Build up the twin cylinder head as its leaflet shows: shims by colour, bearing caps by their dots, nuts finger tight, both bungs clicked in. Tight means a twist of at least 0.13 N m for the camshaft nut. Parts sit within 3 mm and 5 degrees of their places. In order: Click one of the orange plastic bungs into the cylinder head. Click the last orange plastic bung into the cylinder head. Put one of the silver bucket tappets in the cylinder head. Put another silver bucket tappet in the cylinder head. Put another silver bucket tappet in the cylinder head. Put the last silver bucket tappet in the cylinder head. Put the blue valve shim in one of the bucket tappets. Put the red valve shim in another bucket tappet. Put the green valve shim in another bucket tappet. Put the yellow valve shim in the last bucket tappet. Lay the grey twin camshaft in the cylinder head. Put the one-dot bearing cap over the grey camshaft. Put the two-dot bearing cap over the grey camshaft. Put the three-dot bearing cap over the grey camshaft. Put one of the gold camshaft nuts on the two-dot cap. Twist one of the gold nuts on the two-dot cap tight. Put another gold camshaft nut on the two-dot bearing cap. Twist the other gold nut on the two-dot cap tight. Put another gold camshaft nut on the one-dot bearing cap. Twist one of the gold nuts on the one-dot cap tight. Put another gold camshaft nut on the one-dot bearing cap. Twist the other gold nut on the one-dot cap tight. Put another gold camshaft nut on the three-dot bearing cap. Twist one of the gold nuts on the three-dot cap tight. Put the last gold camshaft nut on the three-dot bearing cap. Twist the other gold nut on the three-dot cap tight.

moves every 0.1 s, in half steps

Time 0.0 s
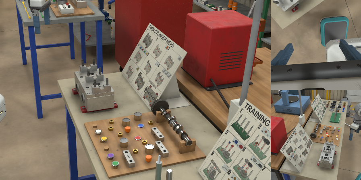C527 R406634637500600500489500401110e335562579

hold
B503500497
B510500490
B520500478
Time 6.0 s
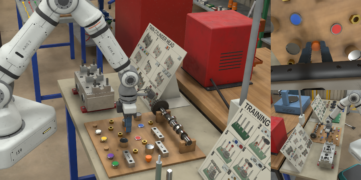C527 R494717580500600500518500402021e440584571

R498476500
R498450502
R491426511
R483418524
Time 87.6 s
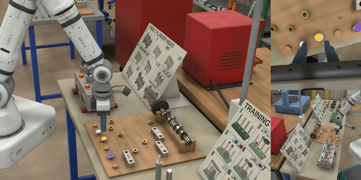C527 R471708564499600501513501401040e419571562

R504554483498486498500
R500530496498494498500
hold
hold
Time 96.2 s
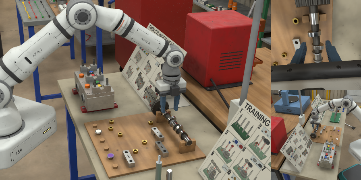C527 R535700588500600500594500534045e454598574

R502538502
R500546502
R500540500
R498532500
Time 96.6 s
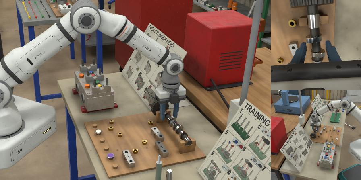C527 R535709588500600500594500534045e457601575

R500520500
R500510500
hold
hold
R500500500500500500460
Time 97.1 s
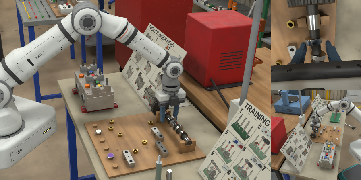C527 R535711588500600500594500534045e458603575

R500500500500500500460
R500500500500500500460
R500498500500500500463
hold
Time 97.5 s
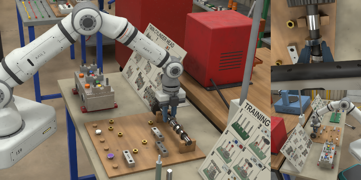C527 R535711588500600500594500534021e458603575

hold
hold
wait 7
R500474500
R500452500
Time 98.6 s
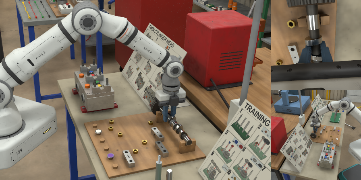C527 R535710589499600500594501534021e458603575

R500428500
R494412503
R478412521
R456422539
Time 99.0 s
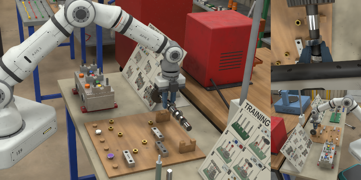C527 R533695591500600500594500534021e452596574

R436436556
R427442563
R423448568
R422452570
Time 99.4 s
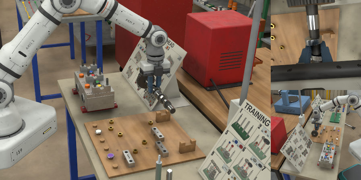C527 R518685604500600500594500534021e440586579

R420456570
R420458570
R420462570
R420464572
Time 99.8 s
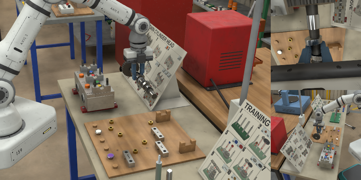C527 R502678619500600500594500534021e428578583

R420466572
R418468572
R418472572
R418474572
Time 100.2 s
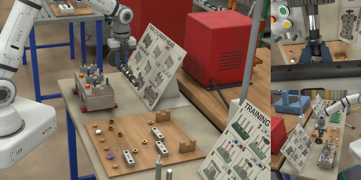C527 R485674634500600499594500534021e418574586

R418474572
R418478572
R416482572
R416488572
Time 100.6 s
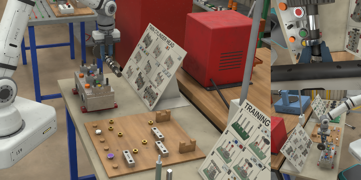C527 R468671649500600499594500534021e410572590

R418496574
R422506572
R433528560
R449548544
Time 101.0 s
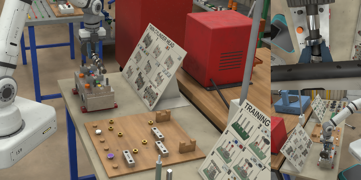C527 R453676663501600500594500534021e405573596

R473552523
R491544507
R500522498
hold
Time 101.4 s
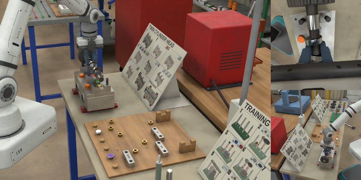C527 R451686665500600500594500534021e407576601

hold
hold
R502508500
R502526502
R502528500
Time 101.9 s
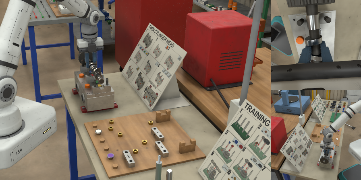C527 R451689665500600500594500534021e408577603

R500518500
R500510498
R500508498
hold
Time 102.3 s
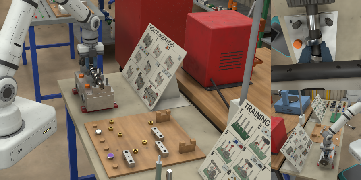C527 R452694665500600500594500534021e409579605

hold
hold
R498500500500500500513
hold
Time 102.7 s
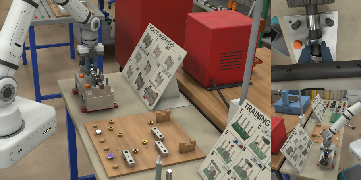C527 R452694665500600500594500534026e410579605

hold
R500500498
hold
hold
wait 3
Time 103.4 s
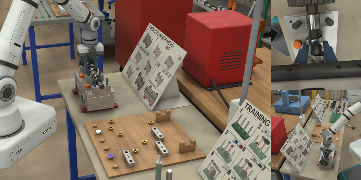C527 R452694665500600500594500534034e409579605

hold
hold
R500476500
R500452498
R503432496500502500500
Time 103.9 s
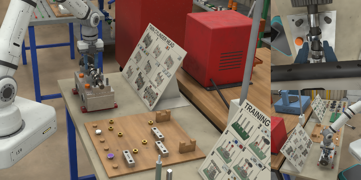C527 R451688665500600500594500534034e408577603

R510430487500506500540
R532440462500516500540
R552452433500526500540
R566472416500534500540
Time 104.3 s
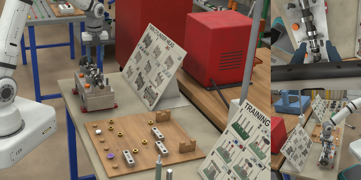C527 R459676655500600500598500521051e407573594

R570490411500536500540
R570504411500538500537
R572510411500540500500
R572516409498542500500
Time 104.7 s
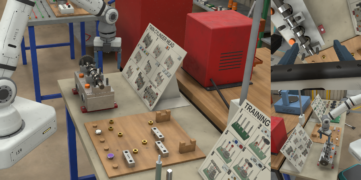C527 R474677636500600501600500493087e411571587

R570522409498544500500
R570526411500546500500
R568530413500546498500
R568532413498544498500
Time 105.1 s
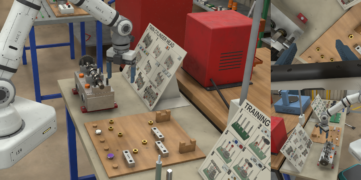C527 R488683618500600501592500461092e418573582

R568534413498544500500
R568536413500546500500
R568538415500546500500
R566540416498542498500
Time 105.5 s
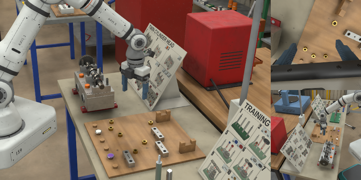C527 R502690600499600501575501433092e429577577

R566544416498542498500
R565546418500540498500
R563550420500538500500
R561556422500536500500
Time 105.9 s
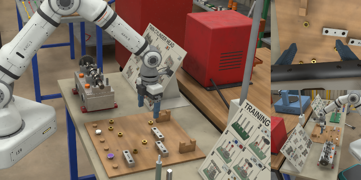C527 R515701582499600500553501415092e441585571

R558560429500532498500
R540556449500524498500
R523546469498516500500
R509526489
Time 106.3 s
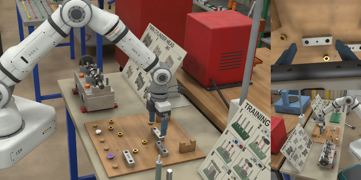C527 R523711573499600500538500408092e451593567

R502510498500502498500
R500500500
hold
hold
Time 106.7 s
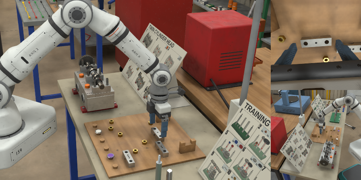C527 R523712573500600500538500408092e452594567

hold
R500518500
R502534498
R502538498
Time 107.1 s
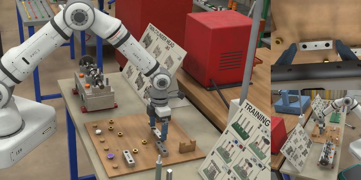C527 R524717572500600500538500408092e453596567

R500526500
R498512500
hold
hold
R500498500500500500460
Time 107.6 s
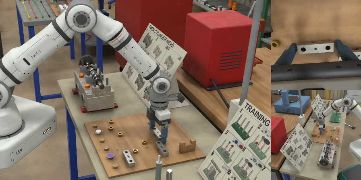C527 R523719572500600500538500408092e455598567

R500500500500500500460
R500500500500500500460
R500500500500500500460
R500498500500500500460
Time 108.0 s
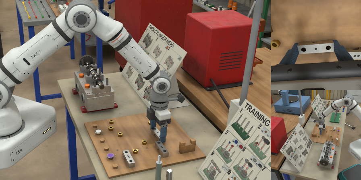C527 R524719572500600500538500408078e455598567

R500498500500500500490
R500500500500500500490
R500500500500500500490
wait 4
R500476500
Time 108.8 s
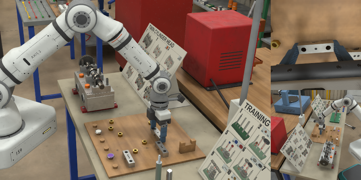C527 R524719572500600500538500408077e455598567

R498452502
R488430516500494500500
R476422531500484500500
R464422551500476500500
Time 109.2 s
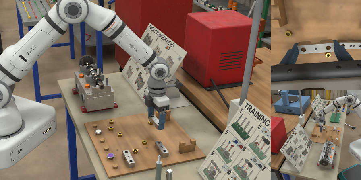C527 R520704577501600500545500411077e448591568

R453428564500472502500
R446438573498470502500
R443444577500468500500
R441450580500466500500
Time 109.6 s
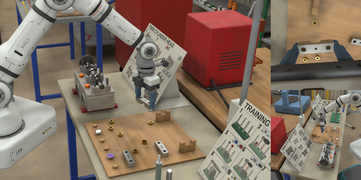C527 R509692592501600500564499423077e436581573

R439456582500464500500
R437462584500462502500
R438464586500462502500
R436466586500462502500
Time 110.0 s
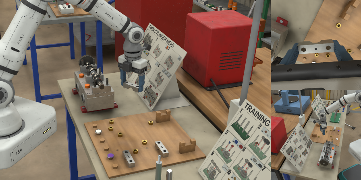C527 R496684610500600499582499443077e425576579

R438470586502460500500
R436474586502460500500
R436476586500460500500
R434478588500462502500
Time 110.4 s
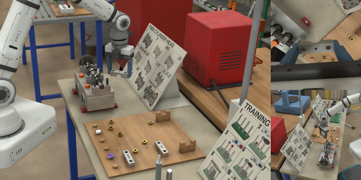C527 R483679628501600499595499469077e417573584

R436480590500462502500
R434484588500462500500
R434488588502462500500
R434490588502462502500
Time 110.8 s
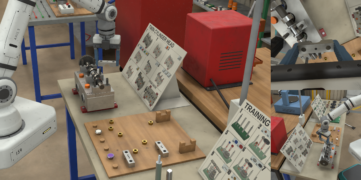C527 R469675646501600500600499496077e411572589

R436492588500464502500
R434496590500466500500
R434500590502468500500
R434508586502470502500
